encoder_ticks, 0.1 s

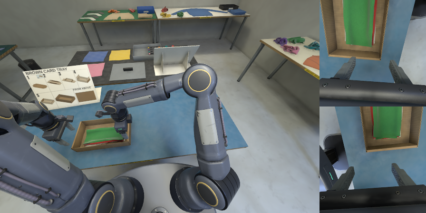R joints -26 53 38 90 -44 71 -9, 353 132 182, 0 0 -100, 100 0 0, 85. L joints -13 20 -55 106 1 49 -129, 360 438 161, 0 0 -100, -100 -1 0, 76. Torso joints 509. Base. Camera 48 -8 736, 62 -8 -78, -13 -99 0
1756,2654,2486,3075,1545,2851,1949,85,1904,2273,1427,3251,2056,2610,585,76,509,0,0,2048

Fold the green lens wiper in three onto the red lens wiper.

1799,2597,2497,3139,1560,2842,1935,90,1910,2258,1421,3234,2046,2635,576,81,509,0,0,2048
